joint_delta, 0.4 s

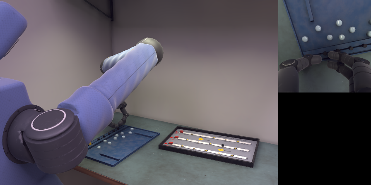R joints 108 5 -116 74 -71 23 3, 877 81 35, 0 0 -100, -92 40 0, 15, tips 0 -20 159, 15 18 161, -15 18 160. Torso joints 539. Base. Camera -411 -719 635, 86 44 -26, 44 -90 -3

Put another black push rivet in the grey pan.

R491501499502505491503501t500500501i500501500m500500500 B500500500
